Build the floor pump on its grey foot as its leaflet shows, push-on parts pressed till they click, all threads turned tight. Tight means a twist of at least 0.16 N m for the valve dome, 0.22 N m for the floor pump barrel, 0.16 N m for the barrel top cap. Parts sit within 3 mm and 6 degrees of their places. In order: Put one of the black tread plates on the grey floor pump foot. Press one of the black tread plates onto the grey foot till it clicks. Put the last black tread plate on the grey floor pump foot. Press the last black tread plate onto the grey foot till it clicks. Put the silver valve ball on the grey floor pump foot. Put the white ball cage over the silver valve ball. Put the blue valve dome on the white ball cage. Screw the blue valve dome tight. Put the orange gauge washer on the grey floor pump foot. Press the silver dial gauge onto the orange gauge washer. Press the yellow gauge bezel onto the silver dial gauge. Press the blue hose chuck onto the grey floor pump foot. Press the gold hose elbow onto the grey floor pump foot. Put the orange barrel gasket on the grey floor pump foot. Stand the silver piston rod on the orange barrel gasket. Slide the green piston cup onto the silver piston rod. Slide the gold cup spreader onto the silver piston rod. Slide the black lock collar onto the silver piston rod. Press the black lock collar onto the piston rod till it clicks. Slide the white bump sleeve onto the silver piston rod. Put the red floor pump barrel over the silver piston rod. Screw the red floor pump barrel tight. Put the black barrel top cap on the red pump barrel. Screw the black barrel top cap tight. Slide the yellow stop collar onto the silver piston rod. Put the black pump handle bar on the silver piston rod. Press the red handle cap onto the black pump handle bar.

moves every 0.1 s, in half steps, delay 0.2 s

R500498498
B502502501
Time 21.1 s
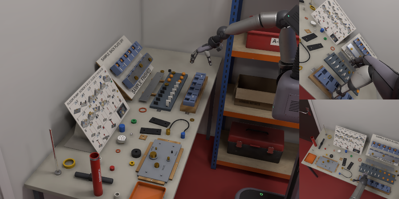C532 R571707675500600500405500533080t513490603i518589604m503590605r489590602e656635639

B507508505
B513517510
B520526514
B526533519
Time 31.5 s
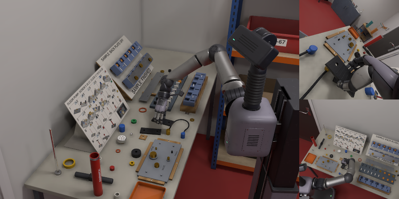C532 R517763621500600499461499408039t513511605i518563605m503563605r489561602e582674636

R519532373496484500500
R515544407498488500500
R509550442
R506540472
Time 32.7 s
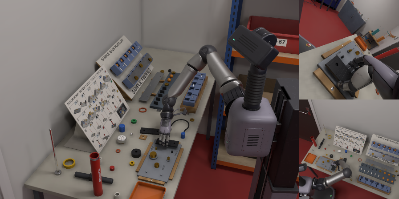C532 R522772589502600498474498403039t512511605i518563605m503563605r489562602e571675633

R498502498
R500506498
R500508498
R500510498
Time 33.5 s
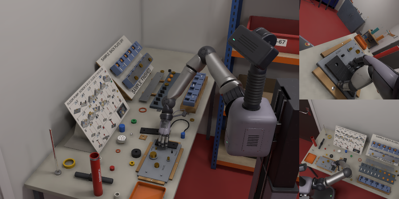C532 R521774588502600497472498404039t513511605i518563605m503563605r489562602e569677633

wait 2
Rt500508499i500496499m500498500r500499500
Rt499500500i500499500m500499500r500500501
Rt500498500i500502500m500502500r500502500
Rt500498500i500503500m500503500r500503500
Rt500497500i500504500m500504500r500504499
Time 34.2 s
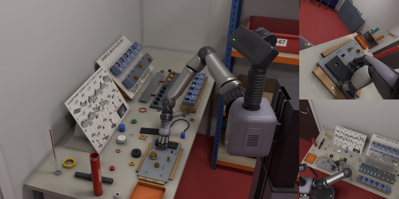C532 R521775588502600497472498404040t513510605i518563605m503563605r489562602e569677634

Rt500496500i500506500m500506500r500508500
Rt500499500m500505500
hold
R502496500502500502500m500502500
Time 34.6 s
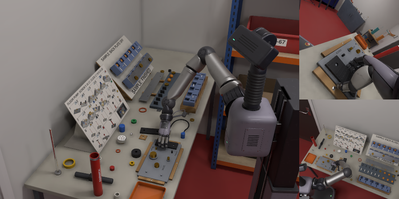C532 R521775588502600497472498404048t513506605i518568605m503567605r489567602e569677634

R504490500504500502500t500501500
R506484500506500504500t500509500i500491500m500491500r500491500
R506478500t500512500i500488500m500488500r500488500
R506480500t500511500i500489500m500489500r500489500
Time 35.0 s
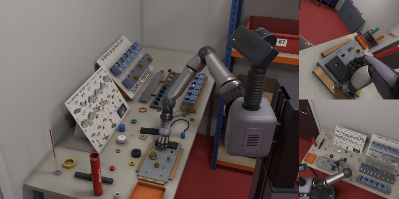C532 R521774589501600498472498404051t513507605i518571605m503571605r489571602e570677633

R504486500t500504500i500495500m500495500
R502496500t500504500i500498500m500497500
R500504500t500503499i500498500m500499500
R500512498t501513497i500492498m500496499
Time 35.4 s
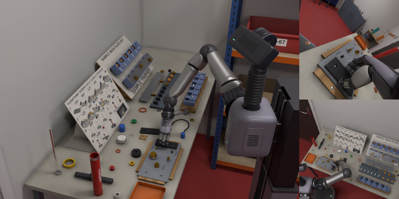C532 R522772589500600500472500404029t513518605i518559605m503559605r489560602e571674633

R500516498t500504499i500498500m500499500
R500516498t500498501i500502501m500501501
R500518500i500505501m500502501
R500520502t499494502m500503501
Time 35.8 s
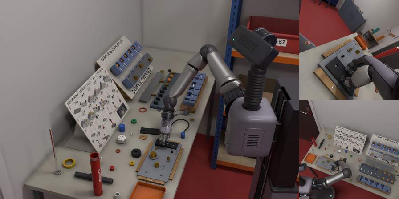C532 R522772589500600500472500404016t513526603i518554604m503556604r489559602e571674633

R500520502t499493502i500507501
R500518502t499492502
R500514500t499490502i500508502m500504501
R500506500t499489502
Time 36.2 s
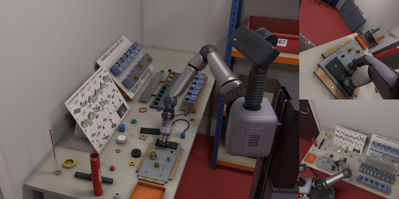C532 R522773589499600500472500404016t513526603i518554604m503556605r489559602e571675633

R500494500t499488502i500509502m500504502
R500484500t499488502
R500474500i500507501
R500472498t500502500i500499500m500499500
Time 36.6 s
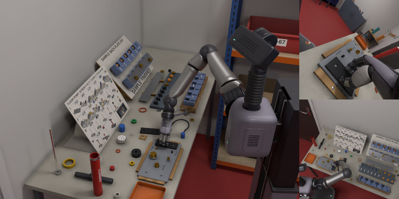C532 R522772589499600500472500404023t513522605i518557605m503559605r489559602e571675633

R502476498t501506499i500496499m500498499
Ri500495499
hold
R500496498
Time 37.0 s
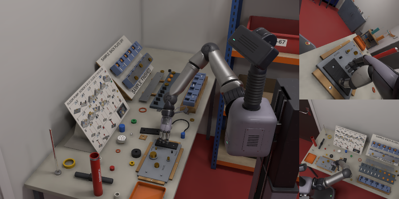C532 R522769589500600500472500404030t512517605i518561606m503559606r489559602e573672633

Rt500501500
hold
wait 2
R498488500500502500500t500492500i500508500m500508500r500508500
R498480502500508500500t500484500i500516500m500515500r500515500
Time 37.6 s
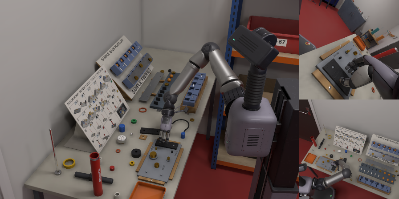C532 R522768589500600500472500404024t513521605i518558605m503558605r489559602e573671632

R496480506500522500500i500514500m500514500r500513500
R491486512500536500500r500508500
R489492515500546500500
R489496517500550500500
